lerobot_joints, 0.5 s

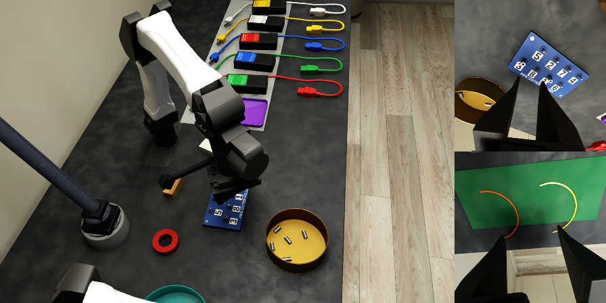R joints 1 24 76 80 90 -3, 395 -297 119, 0 1 -100, -6 100 1, 75. L joints 44 11 97 70 94 64, 266 62 98, 8 2 -100, -35 94 0, 30. Camera 422 -390 788, -17 63 -75, 98 16 -9
{"right_j1.pos": 0.6, "right_j2.pos": 23.6, "right_j3.pos": 76.3, "right_j4.pos": 79.8, "right_j5.pos": 89.6, "right_j6.pos": -2.8, "right_grip.pos": 100, "left_j1.pos": 44.0, "left_j2.pos": 11.3, "left_j3.pos": 96.8, "left_j4.pos": 69.7, "left_j5.pos": 94.0, "left_j6.pos": 64.4, "left_grip.pos": 40}

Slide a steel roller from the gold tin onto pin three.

{"done": true}
